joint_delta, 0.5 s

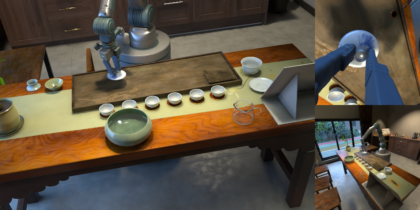R joints 49 16 121 3 54 -76, 298 -289 86, -9 16 -98, -43 89 18, 26. Torso joints 47. Base. Camera 1690 -800 977, -70 36 -61, 50 86 -6

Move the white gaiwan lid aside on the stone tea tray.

R380530532510442466488 B500500500
